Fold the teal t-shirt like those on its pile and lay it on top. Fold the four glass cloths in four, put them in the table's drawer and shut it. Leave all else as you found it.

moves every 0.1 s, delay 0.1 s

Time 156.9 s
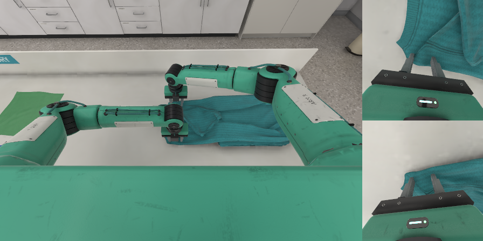C560 R488672373500600500600500500044e567587331 L489672321500600499600500501044e397609312 E500560

R501502499500500500500 L500501499
hold
R501502499500500500496 L500502499500500501497
hold
R500502498500500500497 L499502500500500501496
hold
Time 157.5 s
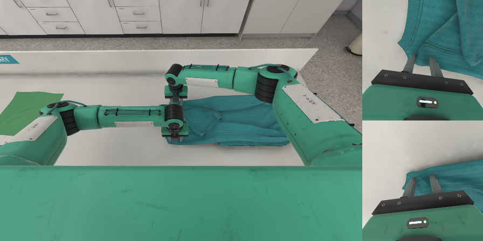C560 R488672373500600500600500500038e567588331 L489672321500600499600500501039e397609312 E500560

R500502499500500500496 L499501499501500500496
hold
R501502499499500500495 L500502499500500501496
hold
R500502498500500500496 L500502500500500500496
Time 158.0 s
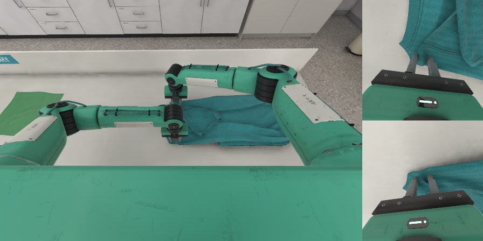C560 R488672373500600500600500500028e567588331 L489672321500600500600500501028e397609312 E500560

L499502500500500500500
R501502499500500500496 L499502499500500501496
hold
R501502498500500500496 L500502499500500500496
hold
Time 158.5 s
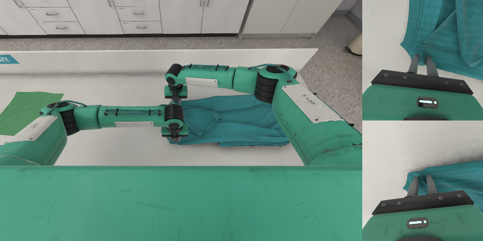C560 R488672373500600500600500499022e567588331 L489672321500600500600500500022e397609313 E500560

R500502499500500500496 L499502499500500500496
hold
R501503498500500500495 L500502499500500501495
hold
R501502499499500500497 L499502500500500500496
